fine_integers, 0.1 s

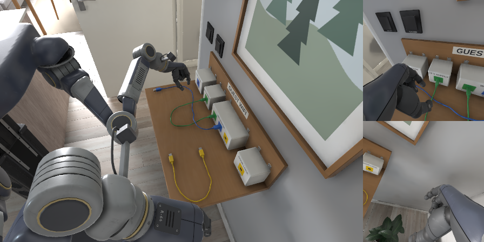R 531 -254 347, 0 0 -100, 100 0 0, 60, tips 15 -5 124, 15 97 125, 6 43 74, -10 40 66, -22 39 60. L 498 378 152, 41 -23 -88, -50 -87 0, 19, tips 15 -23 124, 15 -71 125, 7 -43 74, -10 -40 66, -22 -39 59. Base. Camera 543 -344 766, -5 64 -77, 100 8 0
53098,-25403,34677,-22192,-22198,3,6030,1524,-486,12425,1548,9746,12509,631,4343,7432,-1007,3985,6622,-2174,3891,5996,49761,37814,15156,28351,-7628,7034,1944,1458,-2282,12391,1510,-7127,12534,666,-4325,7393,-994,-4000,6585,-2157,-3936,5947,0,0,0

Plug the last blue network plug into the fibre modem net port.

51737,-25218,34724,-22189,-22199,-1,4389,1524,814,12425,1548,8446,12509,636,4331,7477,-1004,3982,6585,-2152,3917,5976,49622,37777,15244,28345,-7631,7042,1976,1408,-2232,12386,1514,-7144,12531,663,-4334,7413,-998,-3991,6581,-2154,-3938,5925,12,4,-4
